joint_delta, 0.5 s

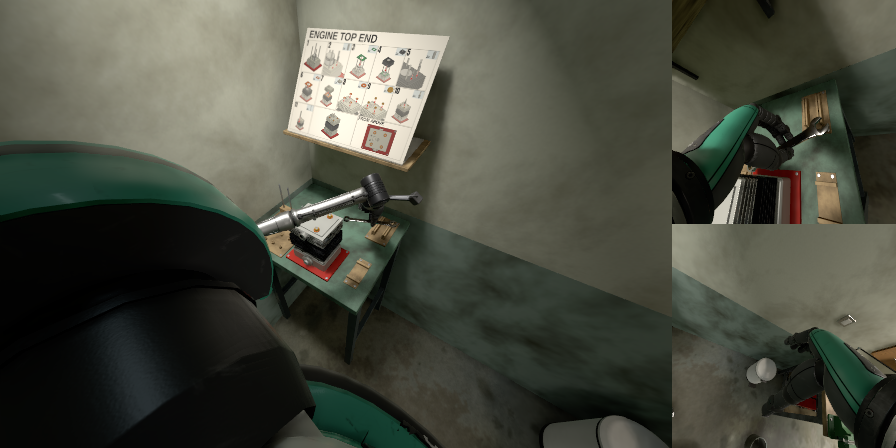R joints 25 69 23 112 74 -107 13, 378 -439 533, 0 0 -100, 100 0 0, 96, tips 15 -12 123, 21 106 124, 4 106 125, -13 107 122, -28 104 102. L joints 25 42 -30 96 15 -79 62, 526 325 170, 0 0 -100, -83 -56 0, 8, tips 15 -36 125, 24 -59 125, 7 -59 125, -10 -43 56, -22 -42 51. Torso joints 443. Base. Head 43 45. Camera 60 56 679, 52 48 -71, 68 -73 0

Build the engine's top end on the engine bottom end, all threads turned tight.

R498498502501499500499500t500500500 L513409474452385365701492t504472487i497514495m499512495r500500500l500500500 T501 B500500500
